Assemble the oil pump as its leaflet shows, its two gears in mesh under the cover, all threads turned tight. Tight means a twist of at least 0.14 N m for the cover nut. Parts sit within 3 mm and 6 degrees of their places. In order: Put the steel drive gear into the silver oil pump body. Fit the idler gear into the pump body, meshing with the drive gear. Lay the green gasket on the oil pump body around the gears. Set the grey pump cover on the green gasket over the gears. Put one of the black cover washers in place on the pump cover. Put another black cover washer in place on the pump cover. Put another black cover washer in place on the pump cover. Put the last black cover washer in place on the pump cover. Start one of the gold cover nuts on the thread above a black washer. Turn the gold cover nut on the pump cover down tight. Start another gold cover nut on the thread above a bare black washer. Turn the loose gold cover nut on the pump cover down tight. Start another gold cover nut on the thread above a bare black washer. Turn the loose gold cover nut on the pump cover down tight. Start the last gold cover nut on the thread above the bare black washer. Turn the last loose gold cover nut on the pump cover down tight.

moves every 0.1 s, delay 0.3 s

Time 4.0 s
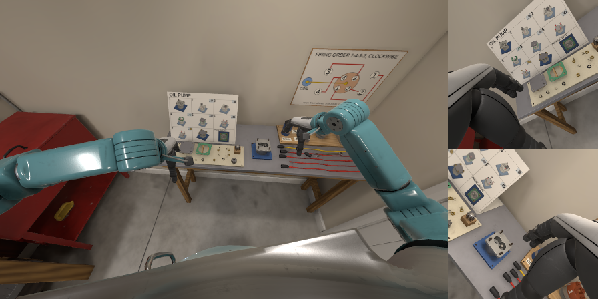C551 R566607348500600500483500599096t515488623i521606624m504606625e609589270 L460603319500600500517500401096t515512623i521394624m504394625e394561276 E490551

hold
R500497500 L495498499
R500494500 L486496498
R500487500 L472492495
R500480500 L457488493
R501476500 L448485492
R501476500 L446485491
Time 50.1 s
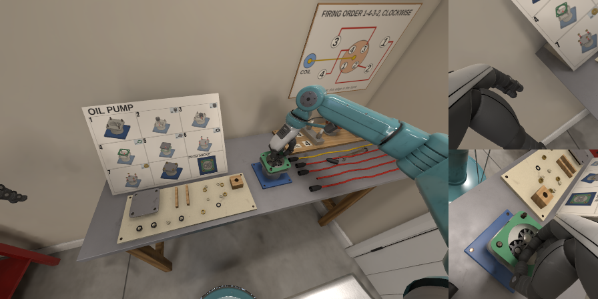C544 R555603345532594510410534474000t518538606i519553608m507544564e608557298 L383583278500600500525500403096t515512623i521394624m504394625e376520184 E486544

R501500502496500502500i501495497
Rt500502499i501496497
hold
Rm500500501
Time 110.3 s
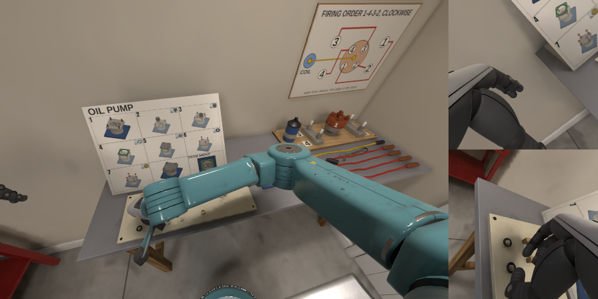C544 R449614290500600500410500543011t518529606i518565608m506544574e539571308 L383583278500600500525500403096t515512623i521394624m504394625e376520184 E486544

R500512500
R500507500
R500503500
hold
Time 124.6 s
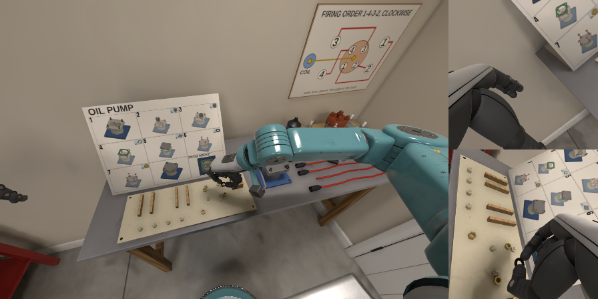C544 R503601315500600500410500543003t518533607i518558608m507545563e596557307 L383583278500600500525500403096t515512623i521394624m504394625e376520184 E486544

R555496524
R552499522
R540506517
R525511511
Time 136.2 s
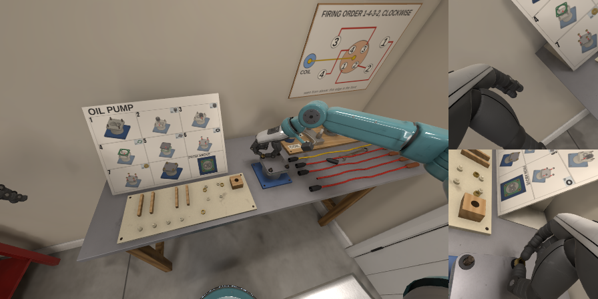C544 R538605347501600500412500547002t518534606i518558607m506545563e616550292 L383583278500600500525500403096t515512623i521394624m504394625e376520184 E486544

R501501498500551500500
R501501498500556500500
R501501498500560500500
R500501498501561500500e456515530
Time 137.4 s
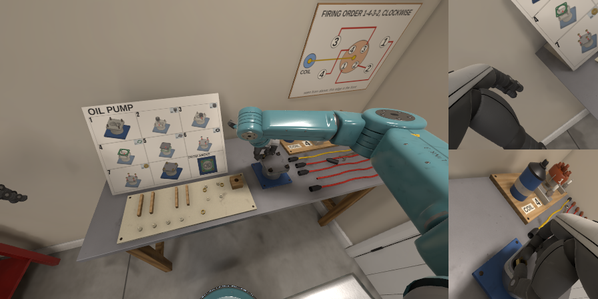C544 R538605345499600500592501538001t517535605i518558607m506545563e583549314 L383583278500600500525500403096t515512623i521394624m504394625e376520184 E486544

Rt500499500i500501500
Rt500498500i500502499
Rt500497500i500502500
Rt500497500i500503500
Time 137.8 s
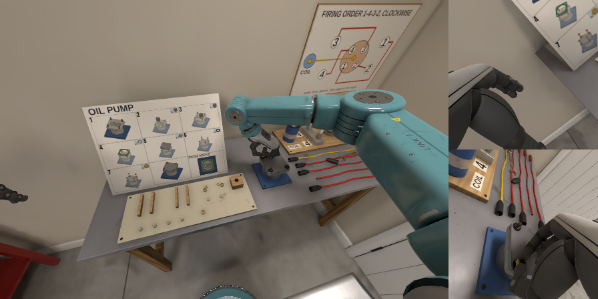C544 R538605345500600500597500476002t517534605i518558608m506545563e573543317 L383583278500600500525500403096t515512623i521394624m504394625e376520184 E486544

Rt500497500
R500500500500494501500t500499500i499502500m500500502e502495500
R500500501500473501500i499502500m500499506
R501500502500451500500t500501501m500500506e519485496
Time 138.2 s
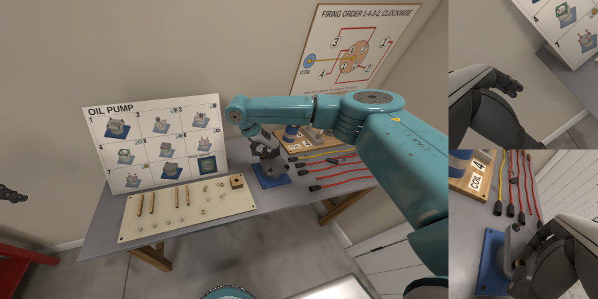C544 R538605345500600500597500475006t517531605i518560607m506545563e573543317 L383583278500600500525500403096t515512623i521394624m504394625e376520184 E486544

R501500501500441500500m500500506
R502500501500439500500m500500505e536485489
R501500501500439500500m500499504
R500500501500439500500m500499503e546490480
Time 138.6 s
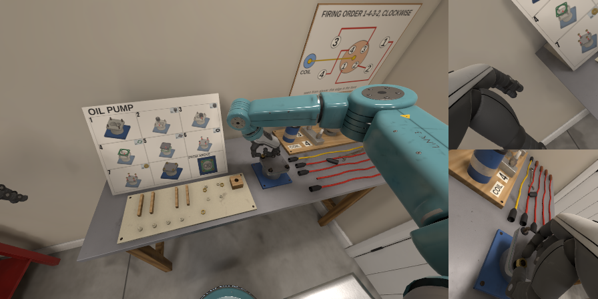C544 R538605346500600500599500511008t517530606i518563608m506544568e577539316 L383583278500600500525500403096t515512623i521394624m504394625e376520184 E486544

R500500501500439500500
R500500501500439500500m500500501
R500500501500439500500e543499469
R500500502500442500500
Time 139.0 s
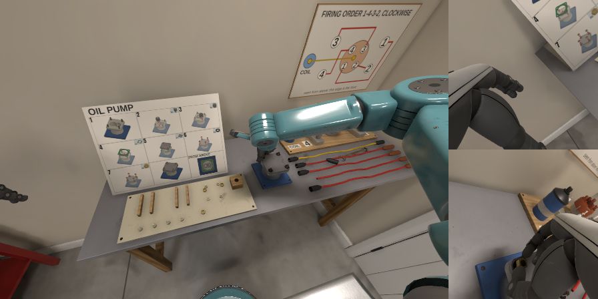C544 R538605346500600500554500584008t517531607i518564608m506543573e593534310 L383583278500600500525500403096t515512623i521394624m504394625e376520184 E486544

R500499502500451501500
R500500502500459501500
R500500501499463500500
R500500501500465500500
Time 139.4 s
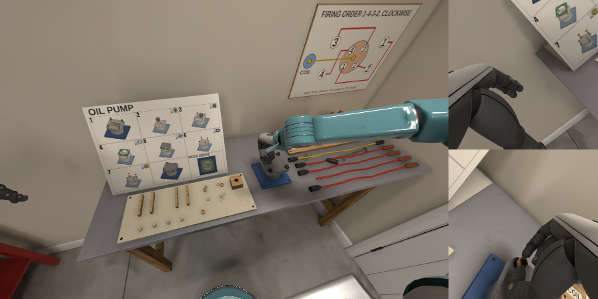C544 R538606346501600500471501596008t517531607i518564608m506543574e610534298 L383583278500600500525500403096t515512623i521394624m504394625e376520184 E486544

R500500502500466500500
R499500502500466500500
R499500501500466500500
R499500500500462500500
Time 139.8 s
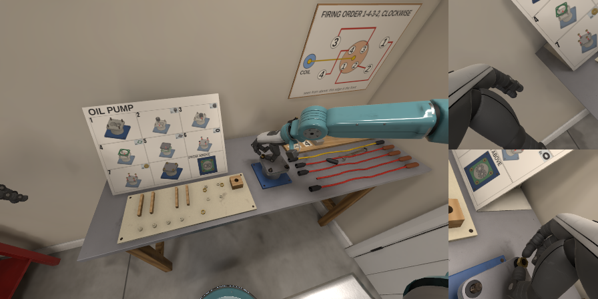C544 R538605347501600500421501561008t517531607i518564608m506543574e613533295 L383583278500600500525500403096t515512623i521394624m504394625e376520184 E486544

R498500499500457500500
R498500499500452501500
R498500499500446500500
R498500499500441500500e455508529
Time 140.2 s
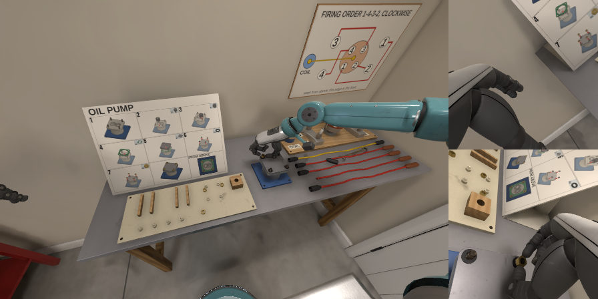C544 R538605347501600500401501514008t517531607i518564608m506543574e609538300 L383583278500600500525500403096t515512623i521394624m504394625e376520185 E486544

R498500498500438500500
R499500498500438500500e446503525
R500500498500438499500
R501500499501438498500e451497514
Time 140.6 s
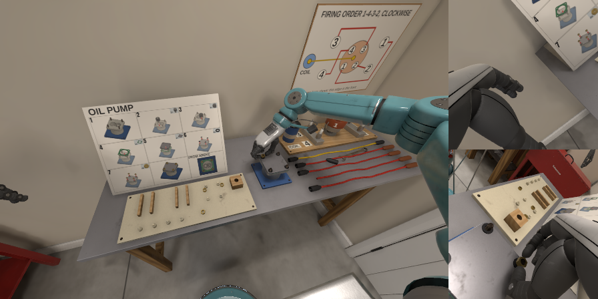C544 R537605347500600501414500449008t517531607i518564608m506543574e598541308 L383583278500600500525500403096t515512623i521394624m504394625e376520184 E486544

R501500499501438499500
R501499500501445499500i500496500
R501500500501467498500i500495500
R501500501501488499500
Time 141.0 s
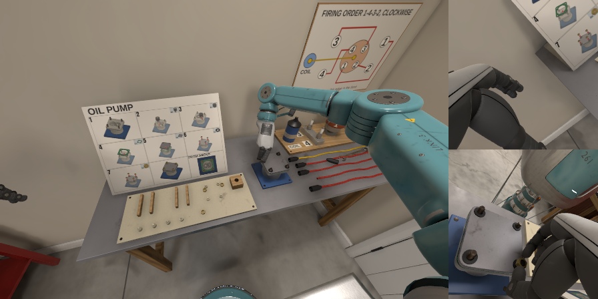C544 R537605345499600500485500401008t517531607i518564608m506543574e577542316 L383583278500600500525500403096t515512623i521394624m504394625e376520184 E486544

Ri500495500
Ri500495500
Ri500499500
R500500500500508499500t501503499i501498498e500496500
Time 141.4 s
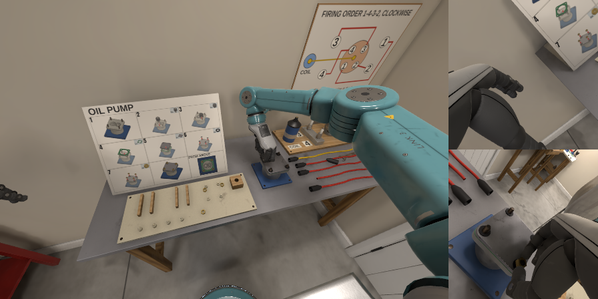C544 R537605345499600500536500407006t517531607i518560608m506543574e570541317 L383583278500600500525500403096t515512623i521394624m504394625e376520184 E486544

R500500501500530500500t501508497i501494496m500500497
R499500502500550500500t501511495i502490494
R500500502500560500500m500500497
R501500502500562500500t501510496i502488494m500500497e546501488
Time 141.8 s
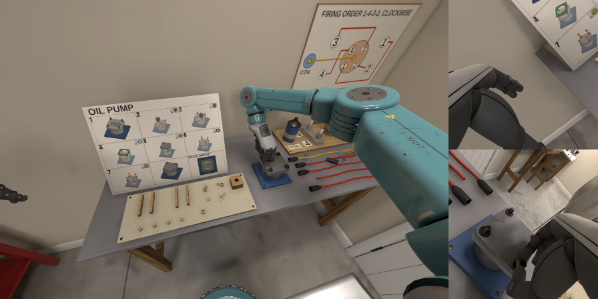C544 R537605345500600500533500405004t517531606i518558608m506543574e570541317 L383583278500600500525500403096t515512623i521394624m504394625e376520184 E486544

R501500502500562500500t501510496m500500497
R501500502500563501500m500500497e555495476
R502500502500563501500m500500497
R502500501500560501500
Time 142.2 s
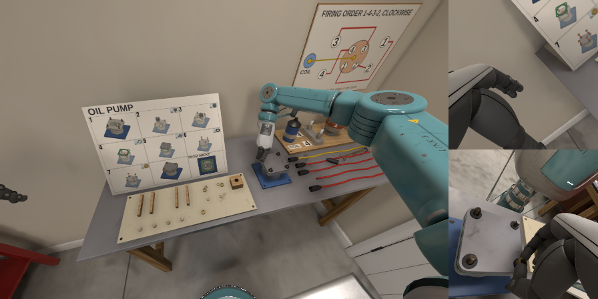C544 R537605346501600501447501415001t517535605i518557608m506543570e588542312 L383583278500600500525500403096t515512623i521394624m504394625e376520184 E486544

R502500501500554501500m500500497e537489473
R502500501500548501500
R502500500500543501500e518482483
R501500500501538501500m500501498
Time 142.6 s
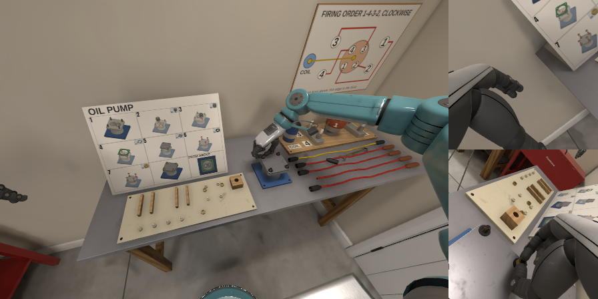C544 R537605347501600500403502476000t517535606i518557608m507543566e604540304 L383583278500600500525500403096t515512623i521394624m504394625e376520184 E486544

R501500499500535501500
R501500499500534501500e507501493
R501500499500535500500e508514494
R501500499500538500500
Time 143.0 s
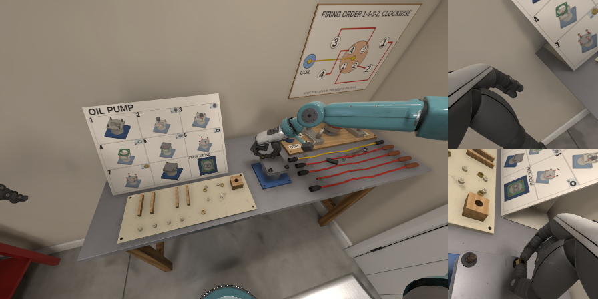C544 R538606347501600500407501538001t517535606i518557608m507544564e612534297 L383583279500600500525500403096t515512623i521394624m504394625e376520185 E486544

R501500499500540500500
R501500499501545500500
R501500499501552500500
R501500499500558500500
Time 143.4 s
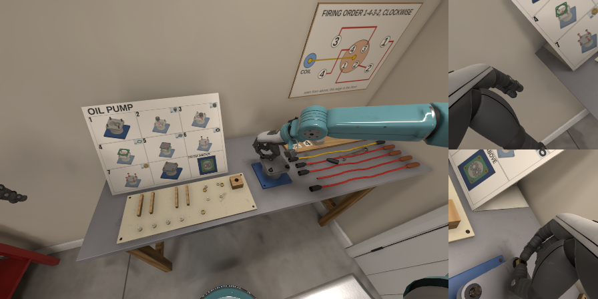C544 R538605346501600499438501578001t517535606i519557608m507544563e614535294 L383583278500600500525500403096t515512623i521394624m504394625e376520184 E486544

R500500499500561500500
R500499499501562500500e452505530
R500499499501562500500
R499500498500562500500e451499521
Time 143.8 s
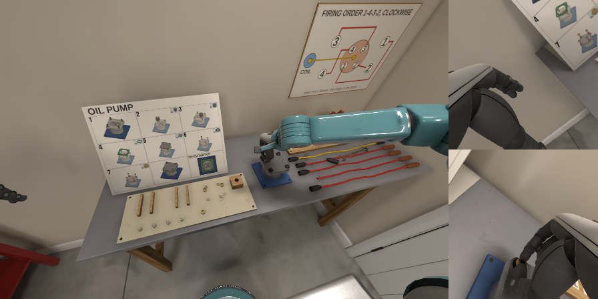C544 R538605346500600499505501600001t517535606i519557608m507544563e606538302 L383583278500600500525500403096t515512623i521394624m504394625e376520184 E486544

R499500498499562500500e450483517
R499500499499562499500e453473512
R499500499500562499500e457477508
R499499500501548499500t501505498i501494497e470486504
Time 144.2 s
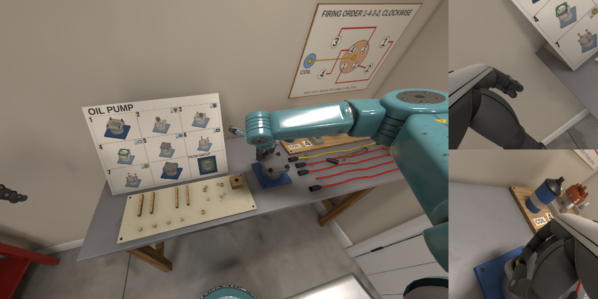C544 R538605346499600500580501560001t517534606i519556608m507544563e587540313 L383583278500600500525500403096t515512623i521394624m504394625e376520184 E486544

R499499500500525500500t500500501i500499500
Rt500499500i500501500
Rt500498500i500501499
Rt500497500i500502499
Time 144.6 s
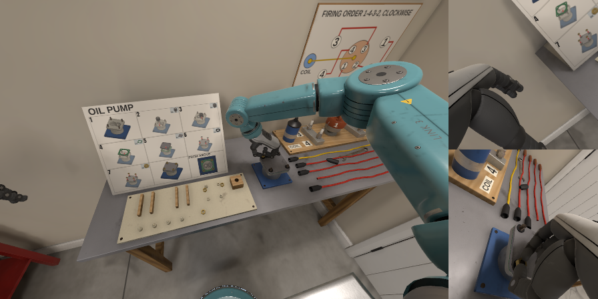C544 R538605345500600500597500477001t517534606i518557609m507544563e569531317 L383583278500600500525500403096t515512623i521394624m504394625e376520184 E486544

Rt500497500i500502499
Rt500496500i499506499m500499504
Rt500499500i499505500m500499506
R501500500500484500500i500503500m500500506
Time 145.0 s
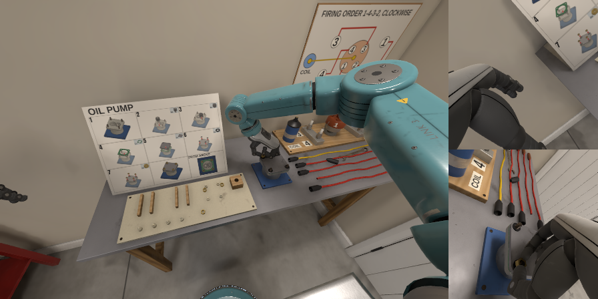C544 R538605345500600499597500475005t517531607i518559608m507544563e569531317 L383583278500600500525500403096t515512623i521394624m504394625e376520184 E486544

R502500501501460500500m500500506e515488496
R502500501501444500500t501501500m500500505
R501500501500439500500m500500504e528482491
R500500501499439500500
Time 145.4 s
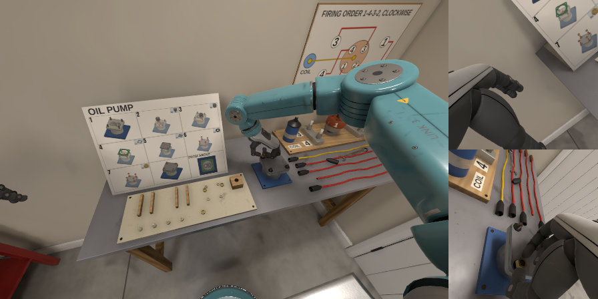C544 R538605345500600499600500491009t517529607i518564608m507544569e572529316 L383583278500600500525500403096t515512623i521394624m504394625e376520184 E486544

R500499501500439500500e548499484
R500500500500439500500e555512480
R501500501500439500500e557515474
R500501502500439500500e556519469
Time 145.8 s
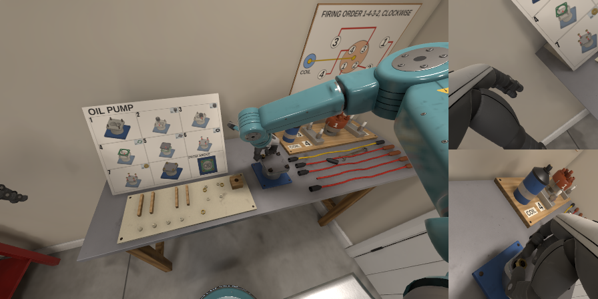C544 R538605346500600499578500562009t518530607i518564608m507543574e581524313 L383583278500600500525500403096t515512623i521394624m504394625e376520184 E486544

R500500502500440501500
R501500501500446501500
R500499502500456501500
R500500502500463501500e506494493
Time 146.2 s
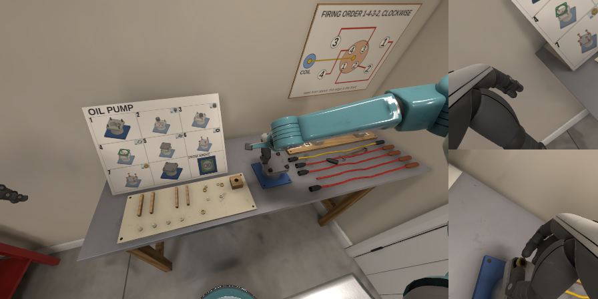C544 R538605346501600499502501600009t518530607i518564608m507543574e603530303 L383583278500600500525500403096t515512623i521394624m504394625e376520184 E486544

R500500502500465500500
R500499502500467500500e501498499
R499499502500468500500e501512501
R500501501500469500500
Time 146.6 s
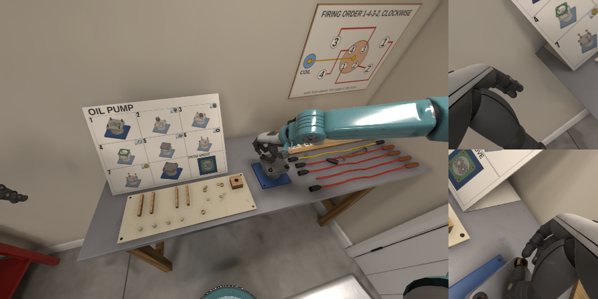C544 R538605346501600499438501579009t518530607i518564608m507543574e613530295 L383583278500600500525500403096t515512623i521394624m504394625e376520184 E486544

R500501500500468500500
R499500500500463500500
R498500499500457500500
R498500499500452501500
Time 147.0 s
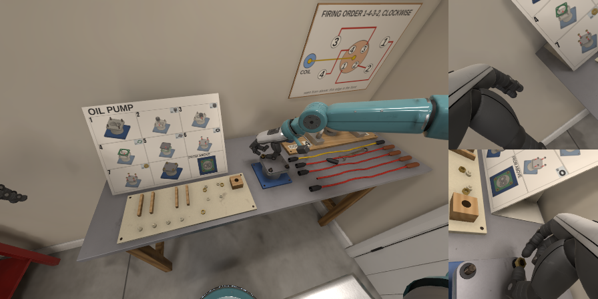C544 R538605347501600500410501543009t518530607i518564608m507543574e613533296 L383583278500600500525500403096t515512623i521394624m504394625e376520184 E486544

R498500499500445500500e464509526
R498500499500440500500
R498500499500438500500e447504528
R499500498500438500500
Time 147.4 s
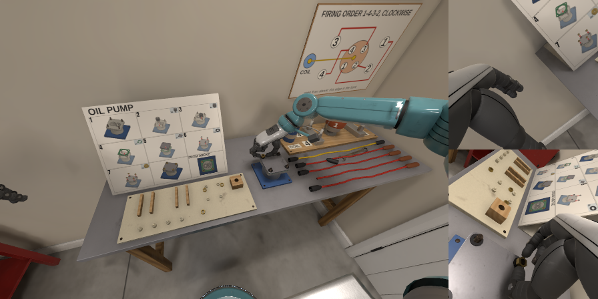C544 R538605347501600500401501486009t518530607i518564608m507543574e606539302 L383583278500600500525500403096t515512623i521394624m504394625e376520184 E486544

R500500498501438499500e447499519
R501500498501438498500
R502500499501438498500
R502500500500447498500t500504500i500495500e473496504
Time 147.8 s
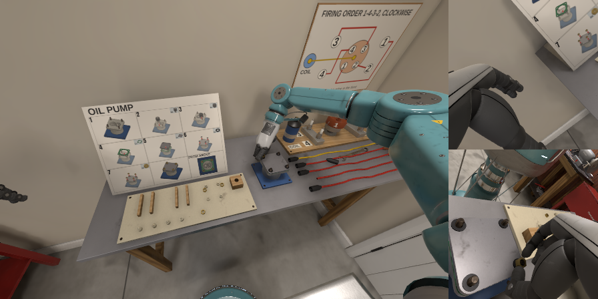C544 R537605346499600500447500415009t518530607i518564608m507543574e586541313 L383583278500600500525500403096t515512623i521394624m504394625e376520184 E486544

R501500500500469499500t500505500
R501500501501489499500i501495500
Rt500498500i501495500
R501500500t500497499i501495500
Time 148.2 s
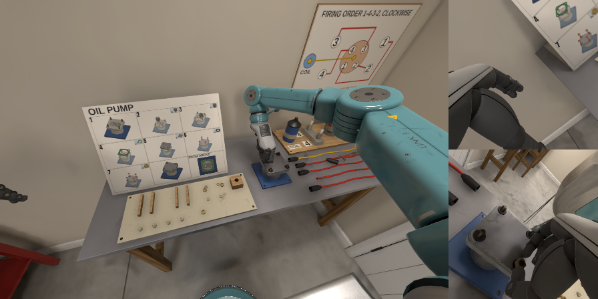C544 R537605345499600499528500404007t518531607i518563608m507543574e570541317 L383583278500600500525500403096t515512623i521394624m504394625e376520184 E486544

Rt500501498i500497498
R500500501500510500500t501507497i501494496m500500497
R500500502500532500500t501511495i502491494e511502498
R500501502500552500500i502490494m500500497
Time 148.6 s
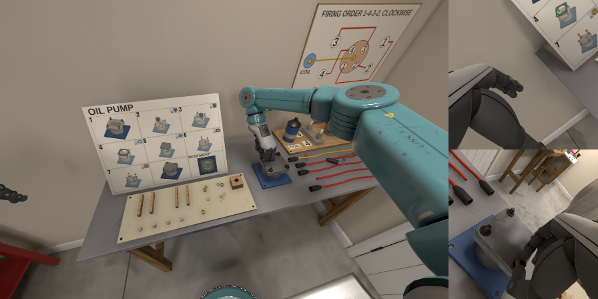C544 R537605345500600500537500407004t518531607i519557609m507543574e569540317 L383583278500600500525500403096t515512623i521394624m504394625e376520184 E486544

R500501502500561500500t501511495i502488493m500500497e537501492
R501501502500563500500m500500497
R502501502500562500500m500500497
R502501501500562500500m500500497e555497476
